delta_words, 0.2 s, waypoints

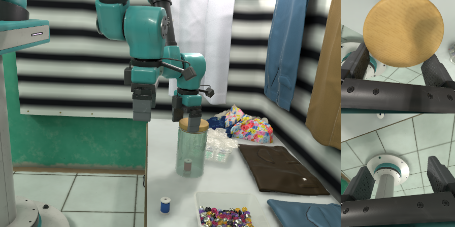R -45 237 751, 1 100 0, -6 0 -100, 94. L 72 369 1041, 0 100 -1, 46 0 -89, 92. Camera 557, 2 31 95, 100 -6 0

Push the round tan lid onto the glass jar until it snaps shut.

L down 5 tipaway 0 close 12
